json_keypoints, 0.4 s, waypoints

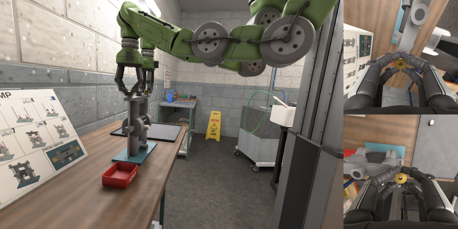R 575 -152 276, 0 0 -100, 9 -100 0, 0, tips 20 -7 146, 18 8 147, -18 6 146, -18 -9 146. L 582 38 276, 0 0 -100, -97 -26 0, 0, tips 19 6 146, 18 -7 146, -18 -9 146, -18 9 146. Base. Camera 334 649 318, 14 -97 -18, -99 -15 6
{"right": {"points": [575.0, -151.6, 395.9, 573.9, -142.1, 275.8, 575.7, -162.0, 275.9], "thumb": [19.6, -6.7, 145.7], "index": [18.4, 8.4, 146.6], "middle": [-18.4, 6.0, 145.5], "ring": [-18.4, -9.0, 146.2]}, "left": {"points": [581.7, 37.8, 396.1, 572.0, 35.4, 276.1, 591.3, 40.6, 276.1], "thumb": [19.1, 5.9, 145.8], "index": [18.4, -6.7, 145.7], "middle": [-18.4, -9.1, 146.1], "ring": [-18.4, 9.3, 146.0]}, "base": [0.0, 0.0, 0.000]}

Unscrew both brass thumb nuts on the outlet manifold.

{"right": {"points": [575.8, -151.4, 396.4, 571.5, -142.7, 276.3, 579.9, -160.9, 276.4], "thumb": [18.8, 0.0, 142.6], "index": [18.4, -5.4, 140.2], "middle": [-18.4, -5.2, 140.0], "ring": [-18.4, 3.3, 140.9]}, "left": {"points": [582.4, 38.2, 396.2, 574.5, 32.6, 276.1, 590.9, 44.0, 276.2], "thumb": [18.5, -1.5, 142.3], "index": [18.4, 5.2, 139.8], "middle": [-18.4, 3.8, 140.2], "ring": [-18.4, -3.6, 140.7]}, "base": [0.1, 0.0, 0.000]}
